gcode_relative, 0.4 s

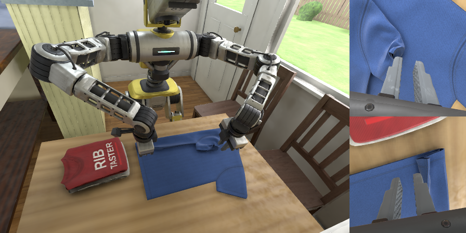R 387 -164 852, -29 0 -96, -96 0 29, 18. L 450 152 853, -26 0 -96, 96 0 -26, 18. Base. Camera 833 -240 1395, -71 31 -64, 33 94 9

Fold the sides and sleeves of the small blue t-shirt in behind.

T1 G91 G1 X-45.0 Y-1.3 Z-6.8 A0.0 B-11.2 C0.1 S7.8
T2 G91 G1 X-39.5 Y-0.5 Z-5.9 A0.1 B-9.8 C0.0 S7.6
